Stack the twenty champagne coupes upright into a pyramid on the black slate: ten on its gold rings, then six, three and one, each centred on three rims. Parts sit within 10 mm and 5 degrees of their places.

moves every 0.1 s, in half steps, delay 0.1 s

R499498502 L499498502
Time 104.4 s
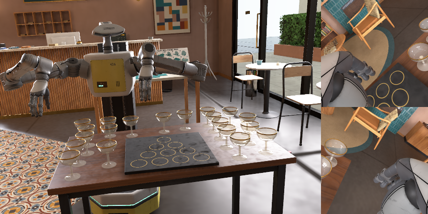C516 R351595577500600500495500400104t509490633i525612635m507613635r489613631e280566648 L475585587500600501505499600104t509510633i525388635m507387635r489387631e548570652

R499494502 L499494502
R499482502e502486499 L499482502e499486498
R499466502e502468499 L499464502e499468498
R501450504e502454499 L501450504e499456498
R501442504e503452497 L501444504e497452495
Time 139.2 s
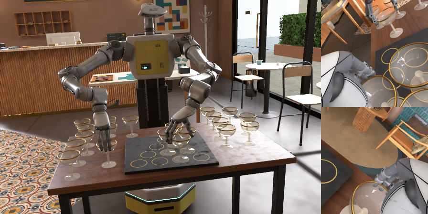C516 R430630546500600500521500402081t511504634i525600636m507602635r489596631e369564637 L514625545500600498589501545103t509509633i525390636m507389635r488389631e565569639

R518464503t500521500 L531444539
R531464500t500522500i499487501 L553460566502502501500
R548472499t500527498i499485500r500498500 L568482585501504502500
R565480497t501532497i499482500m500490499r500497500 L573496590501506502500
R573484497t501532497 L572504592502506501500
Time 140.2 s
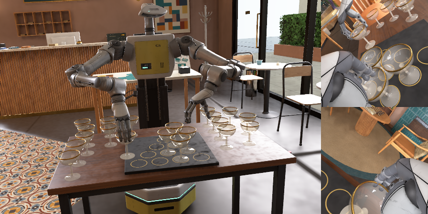C516 R455619544500600501521501402081t511504634i525600636m507601635r489596631e384562627 L541615580500600498592501539103t509509633i525390636m507389635r489389631e607572666

R573486497t499522499 L572504592502508501500
R576484496t499521499i499488501m500493500 L572504592502508501500
R573486497t499519500i499489501 L570504592502508501500
R573484497t499517500i500490501m500494500 L570506592504508499500
R569486496t498517500 L570506594504508499500
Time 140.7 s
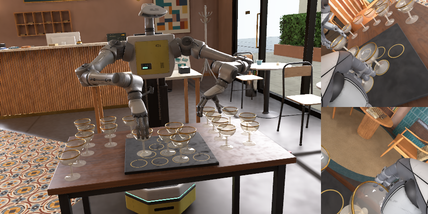C516 R475617543500600501521501402081t511504634i525600635m507601635r489596631e399560621 L559617604500600498594501533103t509509633i525390636m507389635r489389631e624568688

R563488496t498519500 L570504592502508499500
R550498499t499520500i499489501m500493500e554506492 L570504592502508501500
R535508499t499521500i499488501 L569504591502508501500
R516518500t499522499i499487501r501498500 L567504591502506499500
R504520501t499524499i499486501m499492500 L569504591502506499500
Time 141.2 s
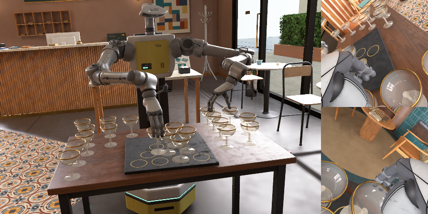C516 R490616542500600501521501402081t511503634i525600636m507601635r489596631e413560618 L577618628500600499597501526103t509509633i525390636m507389635r489389631e634557712

R499516504t499525499 L567504589502506501500e513428568
R499510502498500499500t499525499r500497500 L564504584502506501500
Rt499525499 L555502571502504499500
Rt499525499 L543502557
Rt499525499 L527500538
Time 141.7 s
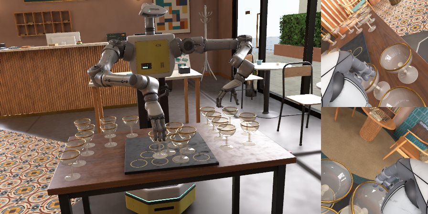C516 R491620542500600500521500402081t511504634i525600636m507601635r489596631e414562618 L593619649500600499598500522103t509509633i525390636m507389635r489389631e637538731

Rt498525499m500491500 L515500523
Rt498525499 L506498510
Rt498526499
R497496503t498526498i499485500
Rt498526498 L499498502500502500500
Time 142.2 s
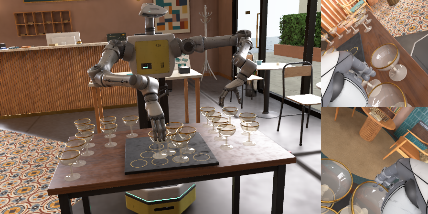C516 R491620542500600500521500402081t511504634i525600636m507601635r489596631e414562618 L597620654500600500598500521103t509509633i525390636m507389635r489389631e637532734

Rt498526498
Rt498524499i499487501m500492500r500498500 L499498504500500500500
Rt498521500i499489501m500493500
Rt497518500i499491501m500494500
Rt497517500i499490501 L498496501
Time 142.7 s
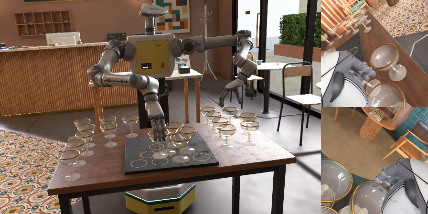C516 R491620542500600500521500402081t511503634i525600636m507601635r489596631e414562618 L597620655500600500598500521103t509509633i525390636m507389635r489389631e637532734

Rt498520500i499489501
R495498503t498525499i499486501m499492500 L498498501
Rt498527498i499485500r501498500
Rt498528498i499484500m500491499r501496500
R498496501t498528498
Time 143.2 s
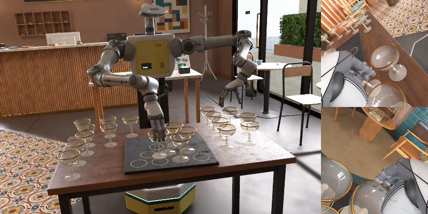C516 R490620542500600500521500402081t511504634i525600636m507601635r489596631e414562619 L597620654500600500598500521103t509509633i525390636m507389635r489389631e637532734

Rt498525498i499486500r500497500
Rt497522499i499488501m499493500
R498502501t497520499i499490501r500498500 L497506503
R498510501t497517500i499492501m500494500 L496518505
R498520501t497516500m500495500 L497532503
R498526501t497516500 L498540501
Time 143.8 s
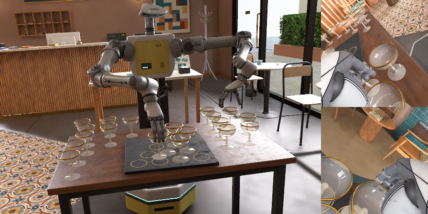C516 R490622542500600500521500402081t511503634i525600636m507601635r489596631e414562619 L597623655500600500598500521103t509509633i525390636m507389635r489389631e637534734

R498524501t497518500i499490501m500494500 L498538501
R498518501t497520500i499489501 L497528503
R497508503t497521500m500493500 L497514503
R497502503t497522499i499488500
Rt497525499i499486501m500492500r500497500
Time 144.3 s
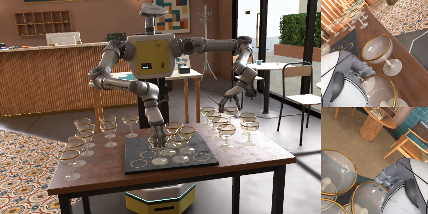C516 R490627542500600500521500402081t511503634i525600636m507601635r489596631e415565619 L597630655500600500598500521103t509509633i525390636m507389635r489389631e637542734

Rt497526498i499486500
Rt497525499
Rt497524499
Rt497522499i499488501 L498498501
Rt497520499i499489501m499493500r501498500 L496498501
Rt497519499
Rt496519500
Rt496519500i500490501m500494500
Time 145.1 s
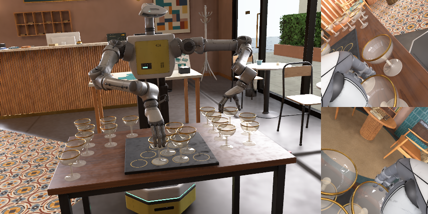C516 R490627542500600500521500402081t511503634i525600636m507601635r490596631e415565619 L597630655500600500598500521103t509509633i525390636m507389635r489389631e637542734

Rt496518500
Rt497512500i500494501m500496500r500499500 Lt500497500m499502500r500503500
Rt499503500i499498500m500499500 Lt501494500i500504500m499506500r500506500
Rt500499500i499500500m499500500r500501500 Lt501491500i500507500m500509500r500509500
Ri500501500m500501500 Li500508499m500511500r500505500
Rt500499500i500501500m500501500r500502500 Lt501495500i500493498m500505500r500505500
Ri500501500m500501500 Li500495499m500501500
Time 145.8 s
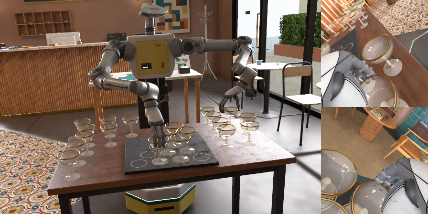C516 R490627542500600500521500402085t510501634i525602636m507602635r489597631e415565619 L597630655500600500598500521086t510501634i525398636m506398635r489397631e637542734

Rt500497500i500503500m500504500r500504500 Lt501480501i500507502m500504500
Rt499493500i500507500m500507500r500510500 Lt502465498i499521502m500510499r500501500
Rt499492500i500508500m500508500r500513500 Lt502458495i499523501m500514499
Rt499494500m500504500 Lt502461495m500517499r500508500
Ri500501500r499504500 Lt502461494i499519500m500519499
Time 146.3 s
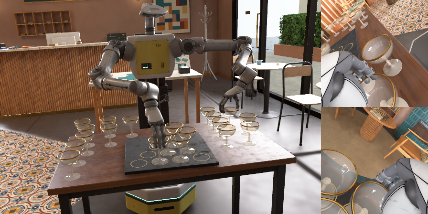C516 R490627542500600500521500402102t509493634i525610635m507610635r489609631e415565619 L597631655500600500598500521080t511494634i525399636m506397635r489399631e637542734

Lt502462495i499518501m500518499
L498494501t501464495i499516501m500517499
R498492501 L498486501t501466496i498514501m500515499
R498482501 L498474501t501468497i498513501
R497466503 L498454501t500471498i499511501m500514500
R494454507 L498434501500498500500t500473498i499510500m500513499r501505500
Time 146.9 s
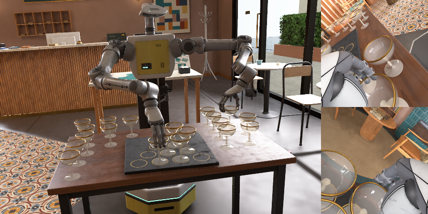C516 R490626542500600500521500402103t509491633i525610636m507611635r488611631e415564619 L596628654500600500598500521080t511495634i525400636m506398635r488401631e637540734

R483446516e478484498 L496412499500494500500t500475499i499509501
R467450528 L490400491500492500500t500473498
R447466544500502500500 L480396474500490500500t500474498m500512500
R431484554 L468404456500488500500t500472498i499510501m500513500
R426498561502504501500 L456420440500486500500t500471498i499511501
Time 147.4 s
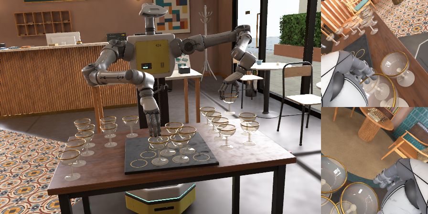C516 R484614547500600499520499402103t509491633i525610636m507611635r488611631e404560620 L595607652501600500596500526081t511496634i525400637m506398635r489401631e635522734

R427504563 L447438430500486500500t500471498
R427506563504504501500 L441452420499484502500t500471498
R425506563502506501500e424508537 L433464418499482502500t500471498
R425506563502506501500 L425474417498482499500t499471497
R425504563502504501500 L420480422498482499500t499471497
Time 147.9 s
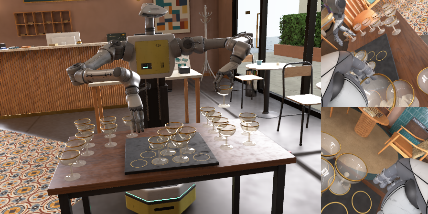C516 R466615562500600499517499401103t509491633i525610636m507611635r488611631e382560627 L582592633500600501592500539081t511496634i525400637m506398635r489401631e637536721

R424504564502504499500 L415484423498482501500t499471498
R424504564502506499500 L414488427498482501500t499472498
R427504563504506501500 L413488433498480501500t499474499i498509501m500512500
R425504563504506501500 L408488436496480501500t499475499i499508501
R425504563502506501500 L407488439496480499500t499476499
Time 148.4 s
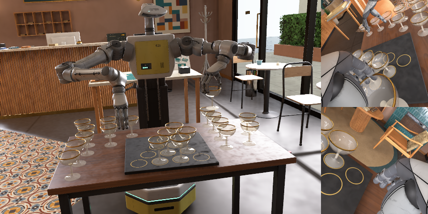C516 R447616578500600499512499401103t509491633i525610636m507611635r488611631e363558639 L560588612500600502584499554081t511496634i525400637m506398635r489401631e631551695

R424504564502506501500 L403488445498480499500t499473498i499509500
R427504563502506501500 L400488450498480501500t499469497i498512500m500513499r500506501
R429504564502506501500 L399488454498480501500t499468497
R427504563502506501500 L398488458498480501500t499470498i499510501r500505500
R427504563500506500500 L396490463498482501500t499473498i499508501m501512499r500504500
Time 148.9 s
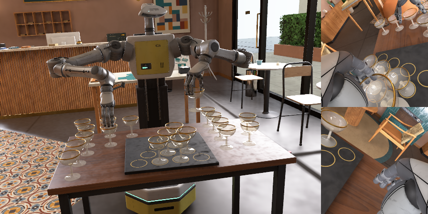C516 R427617593500600499507499400103t509491633i525610636m507611635r488611631e346551655 L535585597500600501573499568080t511496634i525401636m506398635r489401632e616558671

R429504564500506500500 L392492469498482499500t498475499i499507501m501511500
R429504564502506501500 L391496473498482499500t498476499
R429502562502506501500 L392502477498484499500t498475499
R429502562502506501500 L394514479498484501500t498473498i499509500m500512499r501504500
R431502562502506501500 L398532485498484501500t498472498i499510501m500513499
